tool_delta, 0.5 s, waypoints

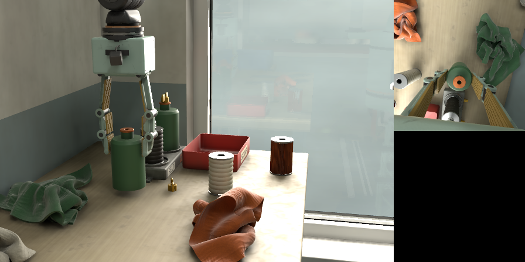R -158 317 1162, 0 100 0, -97 1 23, 76. Base. Camera 436, 0 24 97, 100 0 0

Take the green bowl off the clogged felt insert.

R502500518499501499490 B500500500
